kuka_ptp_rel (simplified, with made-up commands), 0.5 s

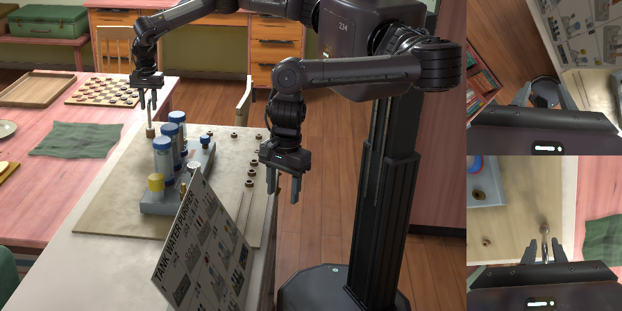R joints 98 46 -129 50 -66 27 38, 572 -489 127, 2 4 -100, 86 -51 0, 30. L joints 120 61 -122 104 -81 12 -22, 466 334 226, 1 0 -100, 48 -88 1, 54. Torso joints 839. Base. Camera 979 1282 922, -33 -81 -49, -92 38 0

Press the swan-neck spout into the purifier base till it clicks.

R: PTP_REL {A1 -1.05, A2 -0.71, A3 0.00, A4 -0.73, A5 0.48, A6 -0.17, A7 0.28}
R: GRIP(0.0)
L: PTP_REL {A1 -0.02, A2 -0.03, A3 -0.01, A4 -0.06, A5 0.01, A6 0.02, A7 -0.03}
